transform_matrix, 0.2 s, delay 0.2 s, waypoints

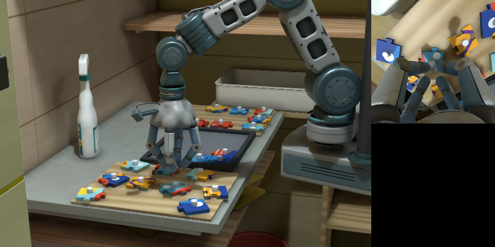R 328 398 83, 0 -1 -100, 39 -92 0, 24, tips 0 -21 158, 22 0 158, 0 21 158, -21 0 158. Base. Camera -466 1528 614, 53 -79 -30, -83 -55 -2
matrix: 0.920 0.393 -0.004 0.328 0.393 -0.920 -0.007 0.398 -0.007 0.005 -1.000 0.083; gripper: 0.024; thumb: 0.000 -0.021 0.158; index: 0.022 0.000 0.158; middle: 0.000 0.021 0.158; ring: -0.021 0.000 0.158
base: 0.000 0.000 0.000

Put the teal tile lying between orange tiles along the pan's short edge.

matrix: 0.921 0.389 -0.004 0.329 0.389 -0.921 -0.002 0.400 -0.004 0.000 -1.000 0.083; thumb: 0.000 -0.022 0.158; index: 0.023 0.000 0.157
